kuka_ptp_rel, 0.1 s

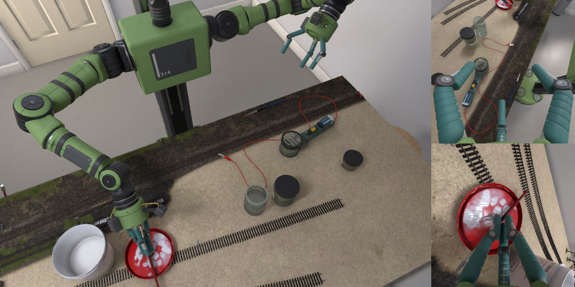R joints 110 51 -124 95 -120 42 -27, 657 -287 36, 70 0 -71, 71 0 70, 10. L joints 42 93 -8 103 -42 87 -7, 383 320 260, 30 -70 -65, -62 -66 43, 102. Torso joints 668. Camera 941 -165 875, -53 19 -83, 39 92 -4

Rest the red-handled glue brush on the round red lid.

R: PTP_REL {A1 -0.03, A2 -0.07, A3 0.00, A4 -0.10, A5 0.06, A6 -0.03, A7 -0.04}
R: GRIP(7.9)
L: PTP_REL {A1 -0.10, A2 -0.39, A3 0.38, A4 -0.07, A5 -0.32, A6 0.27, A7 0.27}
